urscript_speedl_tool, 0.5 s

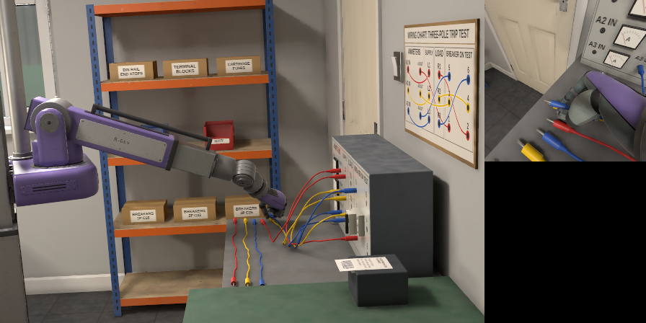R 67 567 2095, -12 86 49, 98 4 19, 0, tips 16 36 122, 16 59 122, 6 34 78, -8 29 71, -17 31 63. Base. Camera 1391, -1 18 98, 100 5 0

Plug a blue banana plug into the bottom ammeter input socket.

speedl(in_tool([0.020, 0.031, -0.047, -0.32, 0.06, 0.65]), a=5)
rq_move(255)
set_thumb([0.000, 0.004, -0.002])
set_index([0.001, -0.005, -0.001])
set_middle([0.000, -0.001, -0.006])
set_ring([-0.001, 0.000, -0.005])
set_little([0.000, 0.000, -0.003])
set_base([0.000, 0.000, 0.000])
